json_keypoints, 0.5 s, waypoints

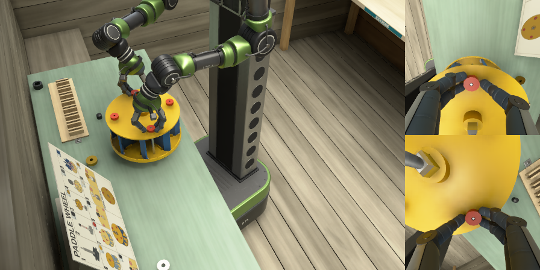R 365 -38 188, 0 1 -100, 65 -76 0, 23, tips 0 -21 146, 12 20 146, -12 18 147. L 432 152 188, -1 0 -100, 91 -42 -1, 24, tips 0 22 146, 12 -19 147, -12 -20 147. Base. Camera 978 1082 1230, -45 -54 -71, -77 64 -1
{"right": {"points": [364.8, -38.9, 307.6, 351.1, -21.7, 187.7, 379.2, -54.5, 187.5], "thumb": [0.0, -21.2, 145.5], "index": [11.5, 19.8, 146.4], "middle": [-11.5, 18.4, 146.5]}, "left": {"points": [433.5, 152.1, 307.7, 452.2, 142.4, 187.5, 411.9, 161.0, 187.9], "thumb": [0.0, 22.2, 145.5], "index": [11.5, -18.7, 147.0], "middle": [-11.5, -19.8, 147.0]}, "base": [0.0, 0.0, 0.000]}

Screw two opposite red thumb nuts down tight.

{"right": {"points": [365.9, -37.8, 307.0, 366.4, -26.0, 187.0, 364.6, -49.1, 187.0], "thumb": [0.0, -5.1, 138.9], "index": [11.5, 8.6, 142.5], "middle": [-11.5, 5.5, 141.6]}, "left": {"points": [431.7, 150.5, 307.1, 435.3, 139.5, 187.1, 427.3, 162.3, 187.2], "thumb": [0.0, 12.2, 142.7], "index": [11.5, -10.3, 144.1], "middle": [-11.5, -12.0, 144.3]}, "base": [0.0, 0.1, 0.000]}
